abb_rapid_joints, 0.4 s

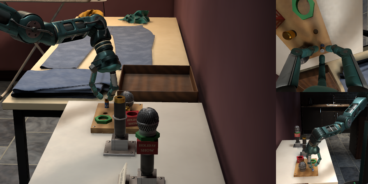R joints -21 54 37 -40 -95 -85, 620 129 64, 0 0 -100, -24 97 0, 25, tips 0 -20 152, 18 10 152, -18 10 152. Torso joints 662. Base. Camera 157 -1304 605, 35 87 -33, 93 -37 1
MoveAbsJ [-20.7,54.1,37.1,-39.8,-95.5,-85.3], vmax, fine, tool0;
g_MoveTo 24.6;
Set_thumb [0.0,-20.4,151.9];
Set_index [18.0,10.4,152.1];
Set_middle [-17.9,10.3,152.1];
Set_torso [661.6];
Set_base [0.0,0.0,0.0];

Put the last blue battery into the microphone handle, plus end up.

MoveAbsJ [-20.7,54.5,34.2,-39.7,-93.5,-83.7], vmax, fine, tool0;
g_MoveTo 24.7;
Set_thumb [0.0,-20.5,151.9];
Set_index [18.3,10.0,152.1];
Set_middle [-17.3,9.7,152.1];
